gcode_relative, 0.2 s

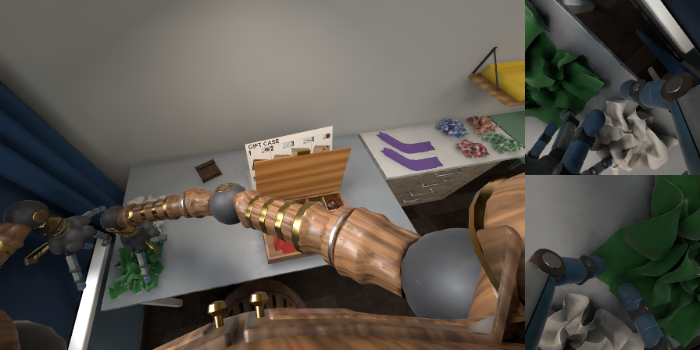R 449 406 19, 0 1 -100, 1 100 1, 26, tips 0 -24 179, 146 0 157, 1 22 177, -146 0 158. L 447 570 128, 0 0 -100, 1 100 0, 31, tips 0 26 179, 146 0 158, 0 -25 179, -145 0 158. Base. Camera 107 -11 936, 55 -11 -83, -19 -98 0

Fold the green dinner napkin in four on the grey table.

T1 G91 G1 X0.0 Y0.0 Z0.0 A0.0 B0.0 C0.0 S20.3
T1 M100 (thumb) 0.0 3.0 0.0
T1 M100 (middle) 0.9 -4.2 0.1
T2 G91 G1 X0.0 Y0.0 Z0.0 A0.0 B0.0 C0.0 S31.6
